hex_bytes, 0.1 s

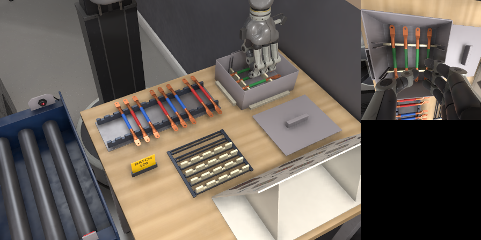R 240 773 904, 7 99 -13, 45 -15 -88, 11, tips 0 -18 175, 30 17 178, 0 16 178, -30 16 178. Base. Camera 1714, -1 75 66, 100 1 0

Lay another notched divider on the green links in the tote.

6EA8AB792800800800EBA80080080080080080080080E800800800800800800800
